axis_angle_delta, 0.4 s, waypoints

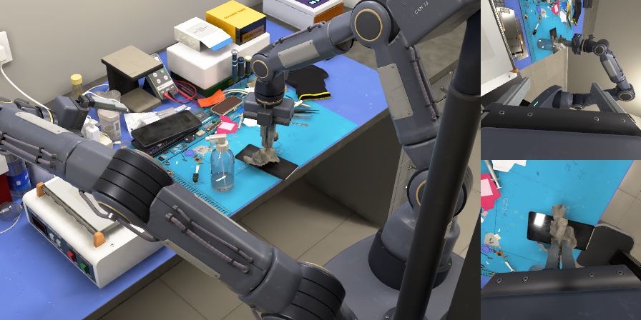R 514 -203 832, 0 0 -100, -89 -45 0, 4. L 549 214 1059, -17 -85 -50, -10 -49 87, 110. Camera -345 761 1847, 54 -55 -64, -71 -71 1

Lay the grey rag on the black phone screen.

right position: 0.0 -0.1 -3.8; rotation: -0.01 -0.12 -0.99 0.1; gripper: 0.5
left position: 0.0 0.0 0.0; rotation: 0.04 0.69 -0.73 0.1
